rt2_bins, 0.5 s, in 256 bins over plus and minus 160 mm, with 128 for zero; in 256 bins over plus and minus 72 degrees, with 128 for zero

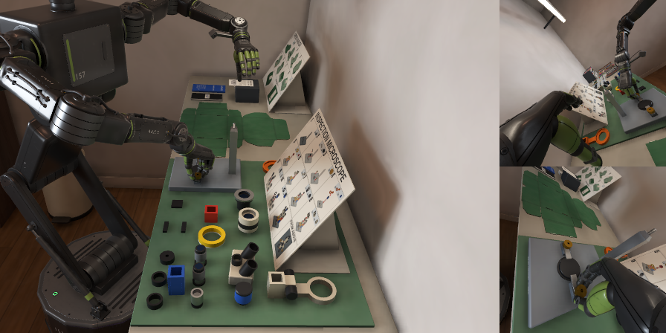R 393 91 58, -1 0 -100, 19 98 0, 18, tips 14 30 124, 23 62 124, 6 64 126, -10 43 56, -22 42 51. L 358 431 275, 32 -38 -87, -55 67 -50, 96, tips 15 12 123, 21 -106 124, 4 -106 125, -13 -107 122, -28 -104 102. Base. Camera 998 -788 778, -37 76 -54, 88 47 6

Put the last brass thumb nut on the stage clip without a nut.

0 128 128 128 128 128 50 247 128 128 128 128 128 128 128 128 128 128 128 128 128 128 128 128 128 128 128 128 128 0 128 128 128 128 128 128 128 128 128 128 128 128 128 128 128 128 128 128
